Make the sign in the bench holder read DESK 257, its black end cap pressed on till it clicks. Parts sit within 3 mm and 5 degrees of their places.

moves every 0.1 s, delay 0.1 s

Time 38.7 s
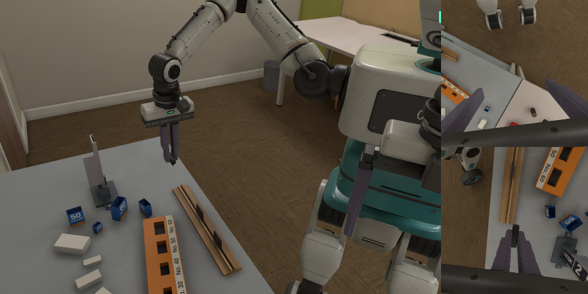C533 R464633446498600503412500453012e515535490 L565591328500600500590500457128e639536328

R461465505504500502500
R456471505504500502500
R452478506504500502500
R450483507504499503500
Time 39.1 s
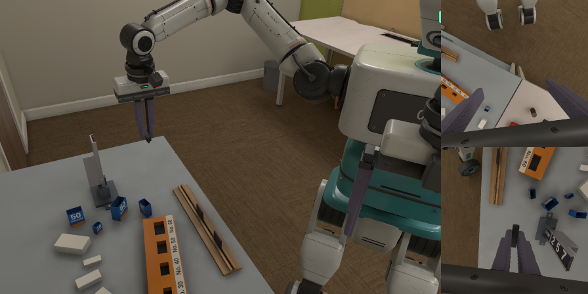C533 R449620447496600508412500453012e510535486 L565591328500600500590500457128e639536328

R451487506504499503500
R456490506504500503500
R468494504
R480496503501500502500
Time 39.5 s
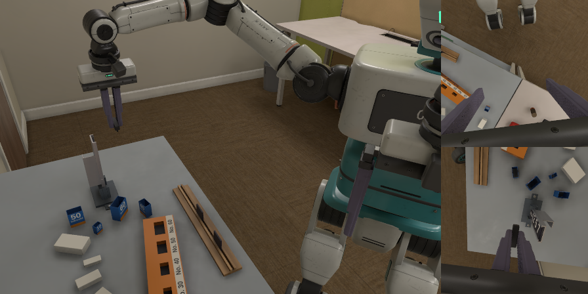C533 R426613450494599514412501453012e497543475 L565591328500600500590500457128e639536328

R490498502501500502500
hold
hold
hold
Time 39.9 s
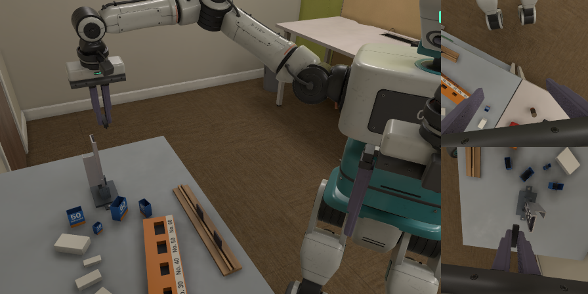C533 R423613450492599515412500453012e496543474 L565591328500600500590500457128e639536328

R496502496
R490505492
R485508488
R484510486
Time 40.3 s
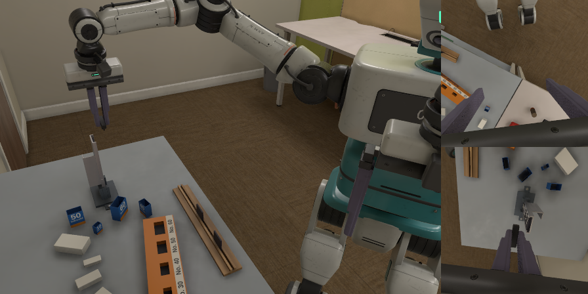C533 R420614448492599515412500453012e492546469 L565591328500600500590500457128e639536328

R488511490499500500500
R493510495
R497506496
R498502494
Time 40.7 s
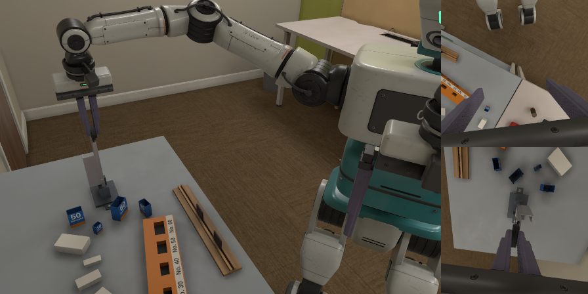C533 R416619444492599514412500453012e489549466 L565591328500600500590500457128e639536328

R500500494499500500500
R502500495497500499500
R502501497494500497500
R501501499492500496500
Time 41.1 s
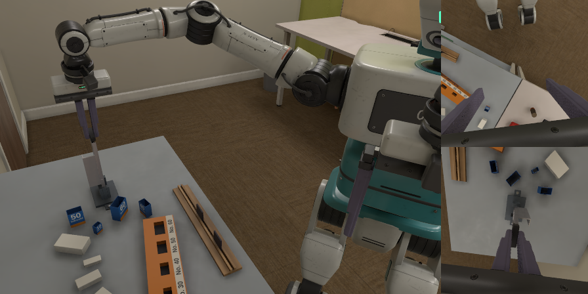C533 R416619442493599512412499453012e489550465 L565591328500600500590500457128e639536328

R500502500492500496500
R500501501494500496500
R500503501496500498500
R500503502
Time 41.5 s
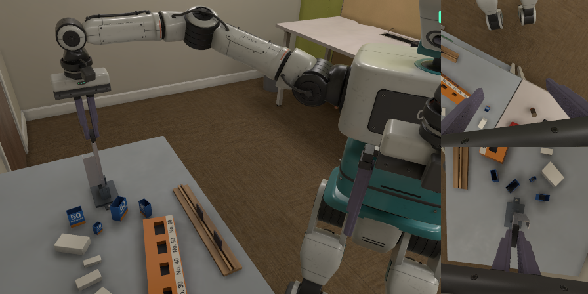C533 R416619442499600501412500453012e488553466 L565591329500600500590500457128e639536328

R500502501500500500500
hold
hold
hold
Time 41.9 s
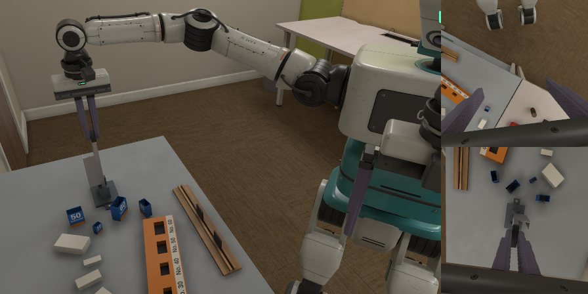C533 R416620442499600500412499453012e488554466 L565591328500600500590500457128e639536328

R500503500
R500505500
R500508500
R499510500e499501499
R499513500500500499500
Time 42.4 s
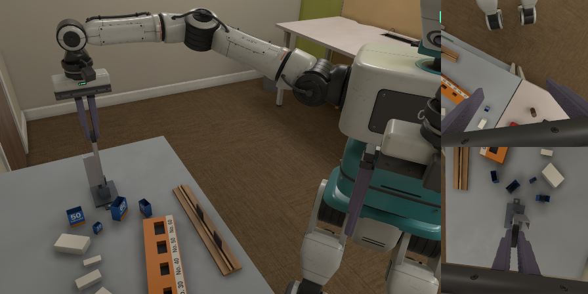C533 R416620442499600500412499453012e488554466 L565591328500600500590500457128e639536328

R499515500
hold
R500514501
R500510501
